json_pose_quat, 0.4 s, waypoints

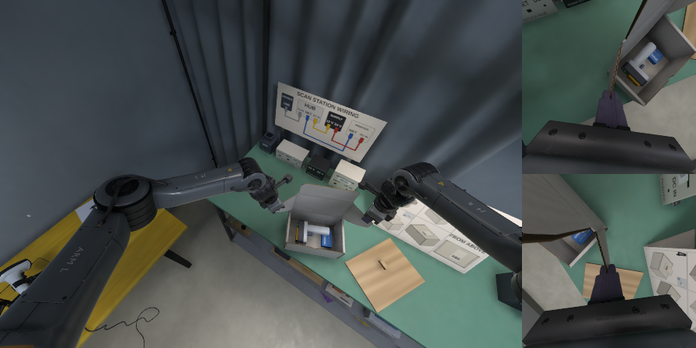R 570 -340 223, 0 0 -100, 83 -56 1, 2. L 570 -1 222, 21 -31 -93, -83 -55 0, 2. Base. Camera 230 12 942, 55 9 -83, 17 -99 0
{"right": {"position": [0.570, -0.340, 0.223], "rotation": [0.003, 0.884, 0.467, 0.001], "gripper": 0.002}, "left": {"position": [0.570, -0.001, 0.222], "rotation": [0.089, 0.866, -0.463, 0.167], "gripper": 0.002}, "base": [0.000, 0.000, 0.000]}

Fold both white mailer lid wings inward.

{"right": {"position": [0.546, -0.312, 0.223], "rotation": [0.000, 0.974, 0.228, -0.001], "gripper": 0.000}, "left": {"position": [0.545, -0.032, 0.223], "rotation": [0.045, 0.954, -0.231, 0.183], "gripper": 0.000}}
